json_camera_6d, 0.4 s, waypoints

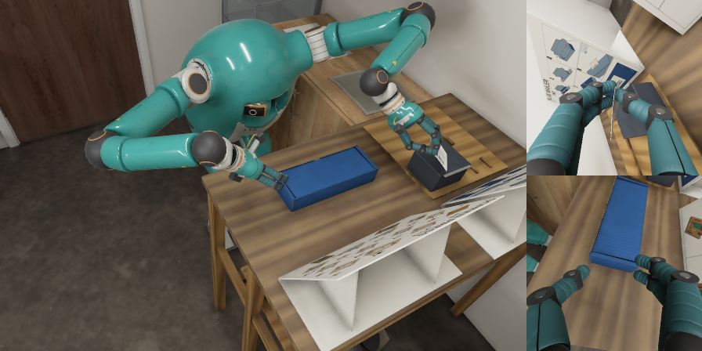R 21 -3 997, 57 22 79, 66 45 -60, 60, tips 0 -42 145, 12 35 147, -12 34 146. L 441 -70 1028, 69 71 15, -57 41 71, 0, tips 0 7 145, 12 -5 147, -12 -6 146. Base. Camera 1716, 7 -66 -74
{"right": {"position": [0.021, -0.003, 0.997], "rotation": [0.495, -0.862, -0.110, 0.658, 0.455, -0.600], "gripper": 0.060, "thumb": [0.000, -0.042, 0.145], "index": [0.012, 0.035, 0.147], "middle": [-0.012, 0.034, 0.146]}, "left": {"position": [0.441, -0.070, 1.028], "rotation": [-0.444, 0.572, -0.690, -0.574, 0.410, 0.709], "gripper": 0.000, "thumb": [0.000, 0.007, 0.145], "index": [0.012, -0.005, 0.147], "middle": [-0.012, -0.006, 0.146]}, "base": [0.000, 0.000, 0.000]}

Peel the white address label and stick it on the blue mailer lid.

{"right": {"position": [0.034, -0.010, 0.999], "rotation": [0.501, -0.865, 0.012, 0.707, 0.402, -0.582], "gripper": 0.046, "thumb": [0.000, -0.035, 0.145], "index": [0.012, 0.027, 0.147], "middle": [-0.012, 0.027, 0.147]}, "left": {"position": [0.371, -0.077, 1.030], "rotation": [-0.884, 0.226, -0.409, -0.366, 0.209, 0.907], "gripper": 0.000, "thumb": [0.000, -0.002, 0.141], "index": [0.012, 0.002, 0.143], "middle": [-0.012, 0.001, 0.143]}, "base": [0.000, 0.000, 0.000]}
